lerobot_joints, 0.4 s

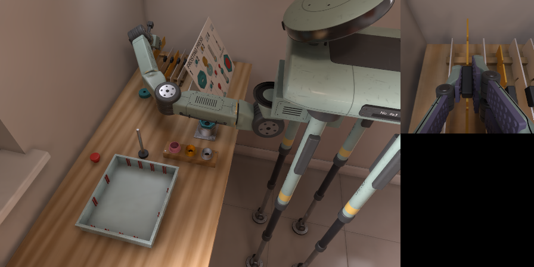R joints -7 92 78 66 65 59 37, 804 -458 127, 0 -77 -64, -100 0 -1, 11. Torso joints 601. Base. Camera 289 761 910, 16 -65 -74, -97 -24 0
{"j1.pos": -7.4, "j2.pos": 92.2, "j3.pos": 78.4, "j4.pos": 65.5, "j5.pos": 64.7, "j6.pos": 59.0, "j7.pos": 37.4, "grip.pos": 9, "t1.pos": 601.2, "forward.pos": 0.0, "left.pos": 0.0, "turn_left.pos": 0.0}

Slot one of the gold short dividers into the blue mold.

{"j1.pos": -7.3, "j2.pos": 92.8, "j3.pos": 77.9, "j4.pos": 65.2, "j5.pos": 64.4, "j6.pos": 59.6, "j7.pos": 37.2, "grip.pos": 0, "t1.pos": 601.2, "forward.pos": 0.0, "left.pos": 0.0, "turn_left.pos": 0.0}
